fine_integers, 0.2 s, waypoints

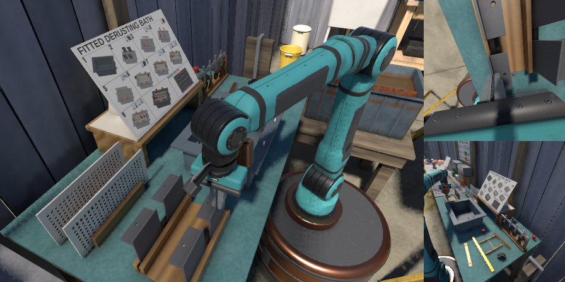R 265 580 130, 0 0 -100, 99 11 0, 4. Base. Camera 84 910 639, 39 -65 -65, -86 -52 0
26506,58020,12955,20882,23439,-55,362,0,0,0

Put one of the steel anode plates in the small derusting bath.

26504,58049,13459,20882,23437,-39,0,0,0,0
